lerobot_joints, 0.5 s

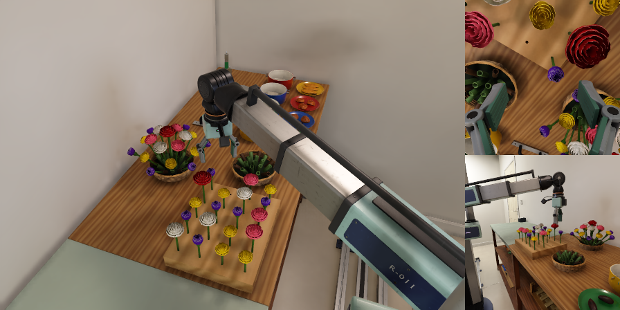R joints -58 98 142 142 0 -98 23, 445 621 143, 1 0 -100, -57 82 -1, 80. Torso joints 653. Camera -258 335 773, 73 25 -64, 33 -94 1
{"j1.pos": -57.6, "j2.pos": 98.5, "j3.pos": 142.2, "j4.pos": 142.2, "j5.pos": -0.3, "j6.pos": -98.4, "j7.pos": 22.8, "grip.pos": 83, "t1.pos": 653.3}

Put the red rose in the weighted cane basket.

{"j1.pos": -58.0, "j2.pos": 98.5, "j3.pos": 142.2, "j4.pos": 142.2, "j5.pos": -0.1, "j6.pos": -98.8, "j7.pos": 23.1, "grip.pos": 83, "t1.pos": 653.3}
